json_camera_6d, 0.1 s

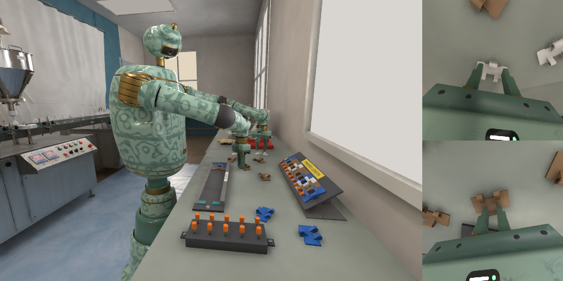R 156 129 1026, 2 98 22, 33 20 -92, 18. L 317 55 1252, 1 98 21, -80 -12 59, 42. Base. Camera 365, -2 -98 -21
{"right": {"position": [0.156, 0.129, 1.026], "rotation": [0.944, -0.087, 0.319, 0.330, 0.198, -0.923], "gripper": 0.018}, "left": {"position": [0.317, 0.055, 1.252], "rotation": [-0.601, 0.175, -0.780, -0.799, -0.115, 0.590], "gripper": 0.042}, "base": [0.000, 0.000, 0.000]}

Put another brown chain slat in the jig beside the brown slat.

{"right": {"position": [0.154, 0.123, 1.023], "rotation": [0.938, -0.092, 0.335, 0.347, 0.201, -0.916], "gripper": 0.011}, "left": {"position": [0.317, 0.055, 1.252], "rotation": [-0.601, 0.175, -0.779, -0.799, -0.115, 0.590], "gripper": 0.042}, "base": [0.000, 0.000, 0.000]}
